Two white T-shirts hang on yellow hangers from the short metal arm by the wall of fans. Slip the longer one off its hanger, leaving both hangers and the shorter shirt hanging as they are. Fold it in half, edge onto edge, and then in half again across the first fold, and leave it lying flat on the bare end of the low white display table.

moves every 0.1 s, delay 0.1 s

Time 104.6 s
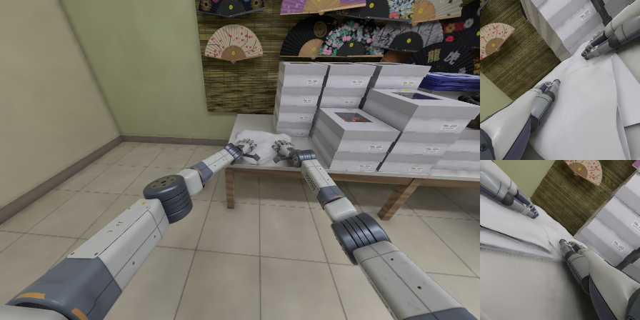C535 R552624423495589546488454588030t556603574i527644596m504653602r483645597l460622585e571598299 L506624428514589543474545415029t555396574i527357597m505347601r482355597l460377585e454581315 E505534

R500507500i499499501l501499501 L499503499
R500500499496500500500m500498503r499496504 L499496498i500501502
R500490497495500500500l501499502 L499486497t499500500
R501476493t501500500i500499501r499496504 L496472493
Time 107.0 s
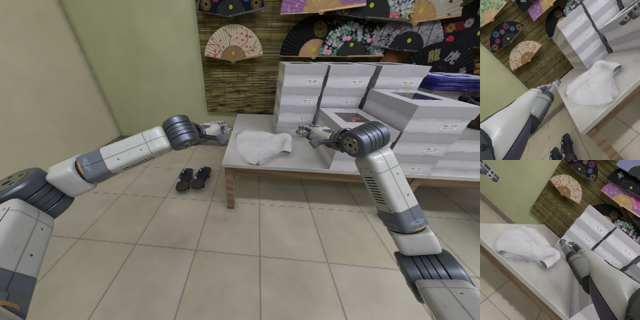C535 R562581374495591541489459590026t555604574i527643597m504648608r482645597l461622585e601604282 L476581380512591541474542413028t556396574i526359600m504347602r482355598l460377585e392566300 E505534

E468479
E435459
E405440
E390431
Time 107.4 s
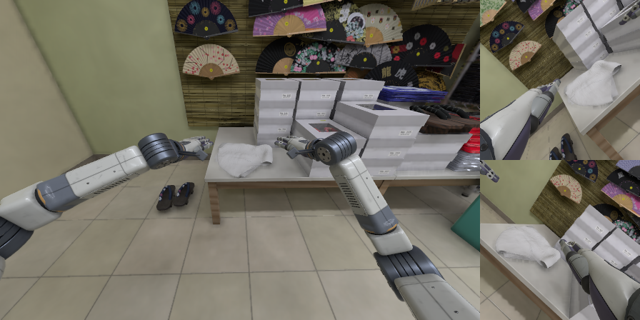C529 R536584382488591540474459587027t555604574i527643597m504650606r482645597l461622585e590606297 L451584374505591542488542410028t556396574i526359600m504347602r482355598l460377585e381569282 E495528

E394433
E419449
hold
hold
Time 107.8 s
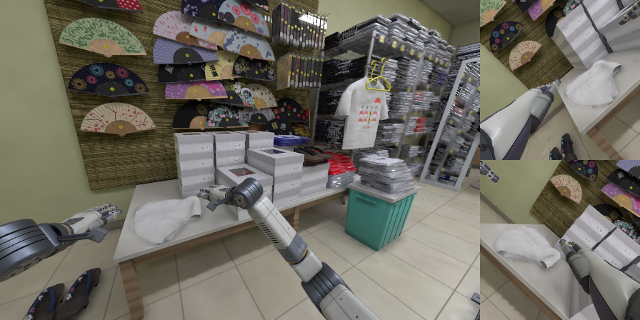C514 R468591384473591531441459569027t555604574i527643597m504650606r482645597l461622585e551614329 L393591342488591541526542413028t556396574i526359600m504347602r482355598l460377585e367576229 E471513

hold
hold
hold
hold
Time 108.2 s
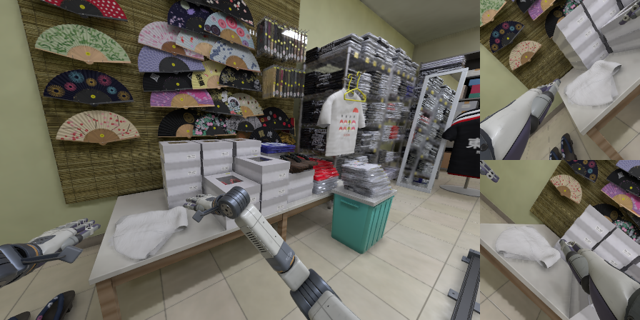C512 R461592383472591530438459566027t555604574i527643597m504650606r482645597l461622585e547614331 L388592338486591540530542415028t556396574i526359600m504347602r482355598l460377585e367577224 E469512

hold
hold
hold
hold
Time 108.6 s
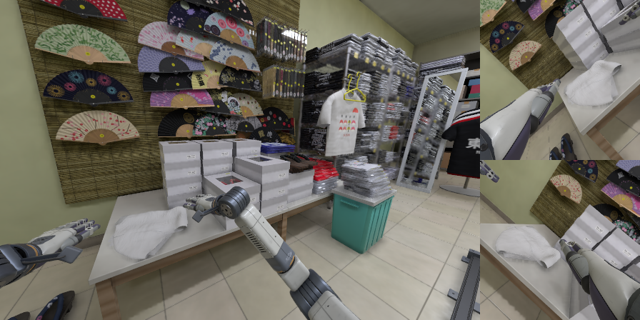C512 R461592383472591530438459566027t555604574i527643597m504650606r482645597l461622585e547614331 L388592337486591540530542415028t556396574i526359600m504347602r482355598l460377585e367577224 E469512

hold
hold
hold
hold
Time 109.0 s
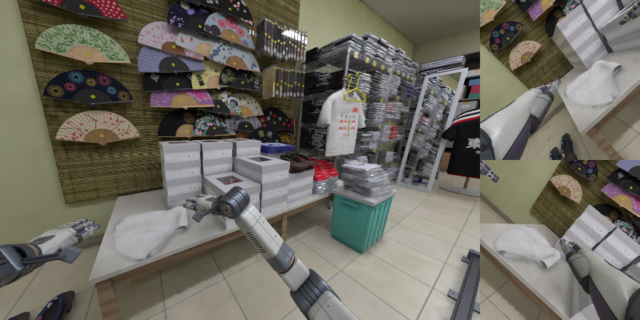C512 R461592383472591530438459566027t555604574i527643597m504650606r482645597l461622585e547614331 L388592337486591540530542415028t556396574i526359600m504347602r482355598l460377585e367577224 E469512

done
